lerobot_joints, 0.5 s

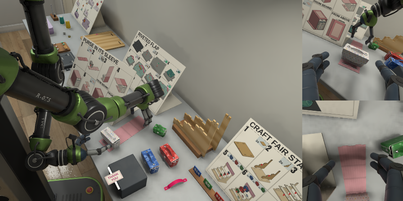R joints -40 28 50 40 -78 85, 452 178 903, 1 -1 -100, 59 -80 2, 85, tips 0 -52 146, 12 50 147, -12 50 147. L joints -97 -4 63 -82 -99 -126, 253 34 923, 70 66 -29, 72 -64 27, 112, tips 0 65 145, 12 -64 146, -12 -64 146. Torso joints 807. Base. Camera 325 -553 1725, 17 71 -69, 98 -15 9
{"right_j1.pos": -40.1, "right_j2.pos": 27.9, "right_j3.pos": 50.2, "right_j4.pos": 39.7, "right_j5.pos": -78.3, "right_j6.pos": 85.1, "right_grip.pos": 67, "right_thumb_x.pos": 0.0, "right_thumb_y.pos": -51.5, "right_thumb_z.pos": 146.0, "right_index_x.pos": 11.5, "right_index_y.pos": 50.2, "right_index_z.pos": 147.0, "right_middle_x.pos": -11.5, "right_middle_y.pos": 50.2, "right_middle_z.pos": 147.0, "left_j1.pos": -97.0, "left_j2.pos": -3.7, "left_j3.pos": 63.5, "left_j4.pos": -81.6, "left_j5.pos": -99.0, "left_j6.pos": -125.9, "left_grip.pos": 88, "left_thumb_x.pos": 0.0, "left_thumb_y.pos": 64.8, "left_thumb_z.pos": 145.2, "left_index_x.pos": 11.5, "left_index_y.pos": -63.9, "left_index_z.pos": 146.4, "left_middle_x.pos": -11.5, "left_middle_y.pos": -63.8, "left_middle_z.pos": 146.4, "t1.pos": 807.1, "forward.pos": 0.0, "left.pos": 0.0, "turn_left.pos": 0.0}

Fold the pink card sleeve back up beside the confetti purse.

{"right_j1.pos": -40.1, "right_j2.pos": 27.9, "right_j3.pos": 50.2, "right_j4.pos": 39.8, "right_j5.pos": -78.4, "right_j6.pos": 85.1, "right_grip.pos": 67, "right_thumb_x.pos": 0.0, "right_thumb_y.pos": -51.8, "right_thumb_z.pos": 146.0, "right_index_x.pos": 11.5, "right_index_y.pos": 50.6, "right_index_z.pos": 147.0, "right_middle_x.pos": -11.5, "right_middle_y.pos": 50.6, "right_middle_z.pos": 147.0, "left_j1.pos": -93.4, "left_j2.pos": -4.1, "left_j3.pos": 52.0, "left_j4.pos": -88.0, "left_j5.pos": -88.0, "left_j6.pos": -135.3, "left_grip.pos": 89, "left_thumb_x.pos": 0.0, "left_thumb_y.pos": 64.9, "left_thumb_z.pos": 145.0, "left_index_x.pos": 11.5, "left_index_y.pos": -63.8, "left_index_z.pos": 146.2, "left_middle_x.pos": -11.5, "left_middle_y.pos": -63.6, "left_middle_z.pos": 146.2, "t1.pos": 807.1, "forward.pos": 0.1, "left.pos": -0.1, "turn_left.pos": 0.0}
